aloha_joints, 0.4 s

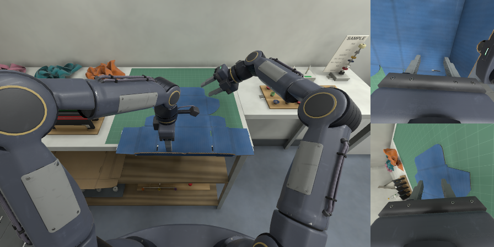R joints 10 52 21 54 10 63 10, 674 -99 889, 21 71 -67, -18 -65 -74, 46. L joints -24 31 4 99 -23 62 -50, 431 56 845, 0 0 -100, -100 0 0, 60. Torso joints 367. Base. Head 0 49. Camera 51 -1 1377, 66 0 -76, 0 -100 0
[-0.416, 0.537, 0.076, 1.721, -0.395, 1.090, -0.864, 0.54, 0.181, 0.914, 0.372, 0.935, 0.181, 1.093, 0.182, 0.42, 0.367, 0.000, 0.000, 0.000, -0.002, 0.854]

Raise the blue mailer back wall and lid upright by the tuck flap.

[-0.417, 0.537, 0.074, 1.729, -0.399, 1.076, -0.861, 0.54, 0.203, 1.117, 0.403, 0.674, 0.235, 1.114, 0.139, 0.46, 0.367, 0.000, 0.000, 0.000, -0.002, 0.854]
